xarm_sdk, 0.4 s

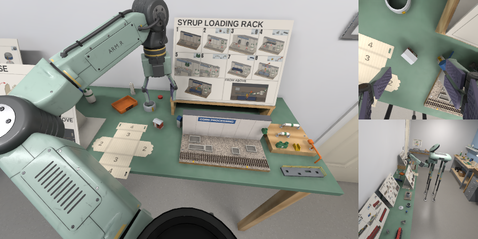R 666 132 150, -1 -1 -100, 36 -93 1, 80. Base. Head 7 45. Camera 237 10 467, 71 9 -70, 12 -99 0
arm.set_servo_cartesian([665.6, 131.5, 150.4, 179.5, 0.7, 20.8])
arm.set_gripper_position(568)
base.move(0.0, 0.0, 0.0)
head.move(7.0, 44.7)

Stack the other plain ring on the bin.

arm.set_servo_cartesian([732.2, 191.6, 107.0, 180.0, 0.0, 32.9])
base.move(-0.2, 0.0, 0.0)
head.move(6.9, 44.7)
